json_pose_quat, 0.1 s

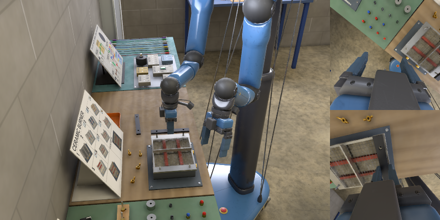R 398 123 940, 1 0 -100, -29 -96 0, 21. L 344 419 1050, 24 18 -96, 20 -97 -13, 94. Base. Camera 826 1230 1841, -29 -78 -56, -93 36 -2
{"right": {"position": [0.398, 0.123, 0.940], "rotation": [0.001, -0.989, 0.145, -0.004], "gripper": 0.021}, "left": {"position": [0.344, 0.419, 1.050], "rotation": [0.078, -0.985, -0.090, -0.127], "gripper": 0.094}, "base": [0.000, 0.000, 0.000]}

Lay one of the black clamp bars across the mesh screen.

{"right": {"position": [0.398, 0.123, 0.939], "rotation": [0.001, -0.990, 0.143, 0.000], "gripper": 0.000}}
